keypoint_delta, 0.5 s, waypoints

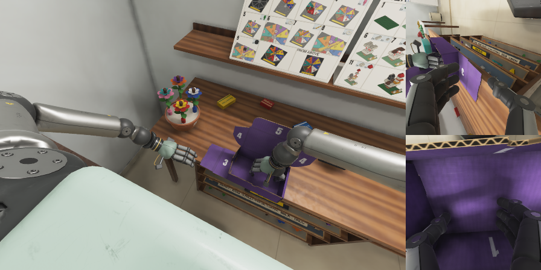R 282 720 298, 2 100 9, -89 -2 45, 81, tips 0 -50 145, 23 48 146, 0 49 147, -23 49 147. L -63 681 345, 80 57 -19, -52 82 25, 50, tips 0 35 145, 23 -33 147, 0 -33 147, -23 -33 147. Base. Camera 1501, 0 81 58, 100 0 0

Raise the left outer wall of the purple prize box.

R499508500508498496500501501t500500500i500501501m500500500r500500500 L489552499523476497505482506t500494499i500503499m500504499r500503499 B500500500
